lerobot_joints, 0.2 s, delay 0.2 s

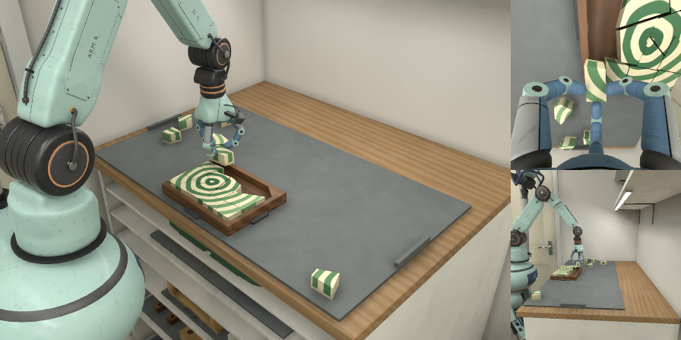R joints -13 25 115 -2 35 -136, 426 95 957, 0 -1 -100, -87 49 0, 29, tips 0 -24 133, 20 12 133, -17 11 132. Torso joints 313. Base. Camera -273 -810 1592, 57 63 -52, 73 -68 -3
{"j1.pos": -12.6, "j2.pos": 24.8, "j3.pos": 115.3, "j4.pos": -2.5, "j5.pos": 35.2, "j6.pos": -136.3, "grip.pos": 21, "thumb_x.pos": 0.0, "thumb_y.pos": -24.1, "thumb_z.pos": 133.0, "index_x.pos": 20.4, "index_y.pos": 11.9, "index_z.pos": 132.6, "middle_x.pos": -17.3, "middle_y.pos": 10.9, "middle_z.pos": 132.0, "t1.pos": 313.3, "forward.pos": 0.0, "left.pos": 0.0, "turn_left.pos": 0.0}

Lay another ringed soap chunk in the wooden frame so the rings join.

{"j1.pos": -12.6, "j2.pos": 25.6, "j3.pos": 115.6, "j4.pos": -2.5, "j5.pos": 34.2, "j6.pos": -136.3, "grip.pos": 10, "thumb_x.pos": 0.0, "thumb_y.pos": -14.6, "thumb_z.pos": 127.5, "index_x.pos": 12.2, "index_y.pos": 2.5, "index_z.pos": 126.4, "middle_x.pos": -13.3, "middle_y.pos": 6.9, "middle_z.pos": 129.6, "t1.pos": 313.3, "forward.pos": 0.0, "left.pos": 0.0, "turn_left.pos": 0.0}
